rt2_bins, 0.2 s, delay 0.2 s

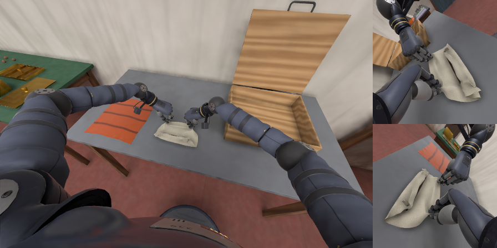R 560 107 853, 7 0 -100, 11 99 1, 0, tips 13 41 125, 24 48 125, 3 50 126, -10 41 57, -22 41 52. L 562 251 854, 7 -1 -100, -9 100 -1, 0, tips 17 -40 125, 24 -52 126, 7 -48 126, -10 -41 57, -22 -41 52. Base. Head 15 52. Camera 125 20 1439, 59 16 -79, 26 -97 0

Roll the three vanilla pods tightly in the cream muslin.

0 98 129 128 129 111 128 255 128 128 128 128 128 128 128 128 128 128 129 128 128 128 128 97 128 128 128 111 128 255 128 128 128 128 128 128 128 128 128 128 127 127 128 128 128 128 128 128 128 128
